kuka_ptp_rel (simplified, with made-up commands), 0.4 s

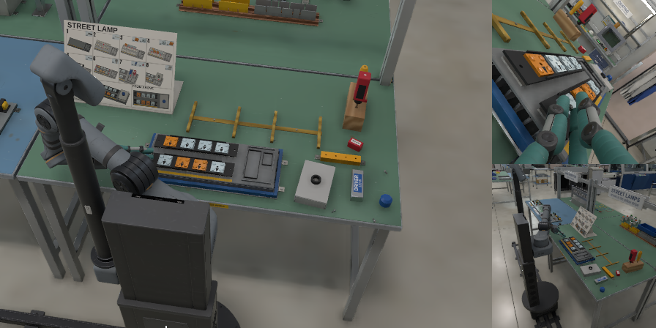R joints -60 -5 65 106 -77 106 -129, 381 174 83, 33 -93 -16, 5 -15 99, 11. Torso joints 688. Base. Camera -784 -263 1453, 65 6 -76, 14 -99 3

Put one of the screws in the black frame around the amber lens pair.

PTP_REL {A1 0.00, A2 0.00, A3 0.36, A4 -0.20, A5 0.08, A6 -0.16, A7 0.20}
GRIP(7.9)
